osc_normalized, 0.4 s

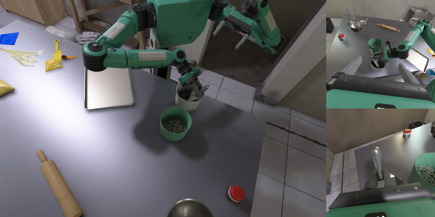R 563 -64 1057, 75 40 -53, 47 -88 1, 17. L 456 63 1267, 38 -75 -54, -88 -47 4, 110. Camera 1037 -502 1786, -50 25 -83, 34 94 8

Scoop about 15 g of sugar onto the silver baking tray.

[-0.035, -0.018, -0.078, -0.136, 0.270, 0.007, 1.00, 0.000, 0.000, 0.000, 0.000, 0.000, 0.000, -1.00]
